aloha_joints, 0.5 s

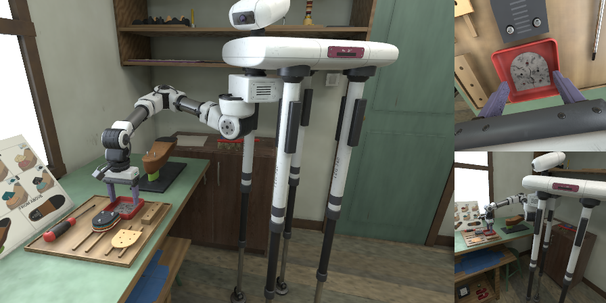R joints 54 102 -99 120 -84 77 2, 659 29 50, 0 -1 -100, 88 -48 0, 77. Torso joints 657. Base. Camera 567 874 521, -30 -89 -35, -95 31 2
[0.950, 1.783, -1.735, 2.095, -1.467, 1.337, 0.041, 0.70, 0.657, 0.000, 0.000, 0.000]

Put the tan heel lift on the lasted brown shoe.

[0.751, 1.822, -1.679, 2.060, -1.395, 1.372, 0.203, 0.72, 0.657, 0.000, 0.000, 0.000]
